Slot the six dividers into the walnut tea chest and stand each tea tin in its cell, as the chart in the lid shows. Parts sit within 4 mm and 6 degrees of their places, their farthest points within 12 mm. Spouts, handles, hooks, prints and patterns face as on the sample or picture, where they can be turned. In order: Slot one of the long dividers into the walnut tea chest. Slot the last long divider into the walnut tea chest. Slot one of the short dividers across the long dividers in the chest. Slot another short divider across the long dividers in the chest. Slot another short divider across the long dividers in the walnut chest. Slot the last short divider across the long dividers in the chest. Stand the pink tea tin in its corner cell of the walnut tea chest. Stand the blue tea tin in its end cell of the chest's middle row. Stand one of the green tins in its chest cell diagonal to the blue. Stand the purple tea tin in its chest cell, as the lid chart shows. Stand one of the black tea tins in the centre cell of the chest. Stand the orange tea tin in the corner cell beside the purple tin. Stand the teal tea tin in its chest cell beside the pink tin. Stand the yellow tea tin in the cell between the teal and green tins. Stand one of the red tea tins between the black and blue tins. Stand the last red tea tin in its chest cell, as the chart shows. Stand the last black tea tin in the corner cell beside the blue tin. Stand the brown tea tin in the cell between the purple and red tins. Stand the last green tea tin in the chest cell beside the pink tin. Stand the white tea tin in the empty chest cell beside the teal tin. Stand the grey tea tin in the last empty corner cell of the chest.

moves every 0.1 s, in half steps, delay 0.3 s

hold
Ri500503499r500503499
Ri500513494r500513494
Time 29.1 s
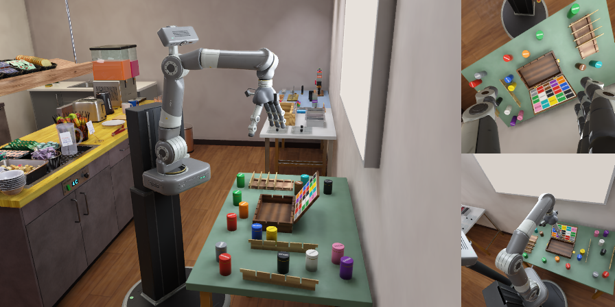C519 R536613649500600500567500574152t500408676i530590678m500590678r470590678e441550677

Ri500521490r500521490
Ri500528482r500528482
Ri500521485r500521485
Ri500512490r500512490
hold
Ri500508494r500508494
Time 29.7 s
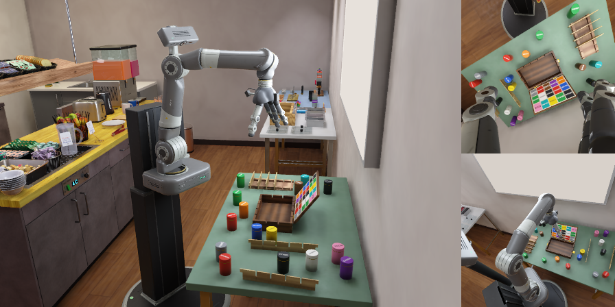C519 R536614649500600500567500574152t500407676i530615665m500590678r470615665e441550677

Rt500496498i500505496m500498500r500505496
Rt500493495m500499499
Rt500499499m500486505
Rt500520508m500486504
Rt500521508m500486504
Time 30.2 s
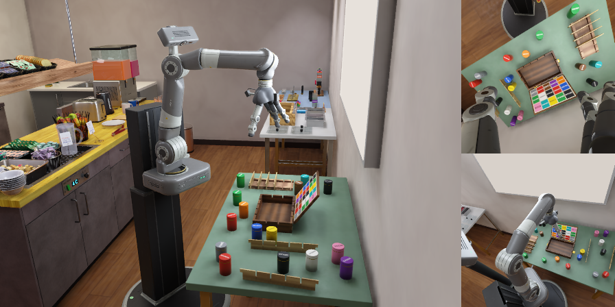C519 R536614649500600500567500574152t500405675i530623659m500588678r470623659e441550677

Rt500521508m500486503
Rt500513504m500486503
Rt500511502m500486502
Rt500508502m500486502
Rt500507501m500486501
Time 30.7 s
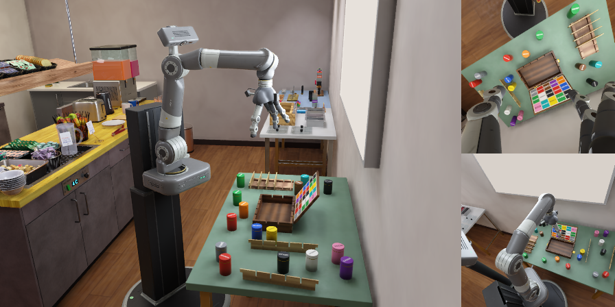C519 R536614649500600500567500574121t500424682i530623659m500569684r470623659e441550677

Rt500507501m500488501
Rm500491500
Rt500506500m500494499
Rt500503499i500502498m500502499r500502498
R501510490500498500500t500493492m500525493
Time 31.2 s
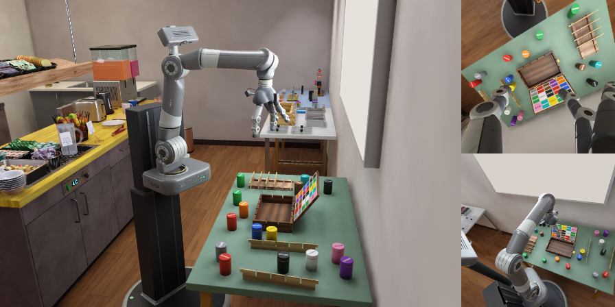C519 R536614649500600500567500574093t500434684i530623659m500550686r470623659e441550677

R503528476501494499500t500499492m500519493
R507558449501490499500t500504493m500513494
R510586416503484497500t500511497m500498497
R513606395506478497500t500514499m500491499
R516614383504476496500m500489500
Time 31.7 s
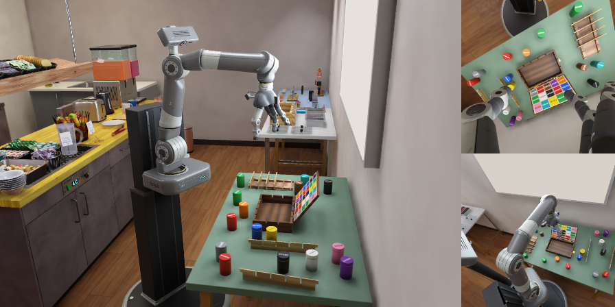C519 R536620644500600500564499577106t500436677i530622659m500566679r470622659e443551675

R516616381504476496500t500505500m500488500
R516616381504476496500m500488500
R516618378504476496500t500502500m500488500
R514618379503474494500t500506500m500488500
R516616381501474496500t500511500m500488500
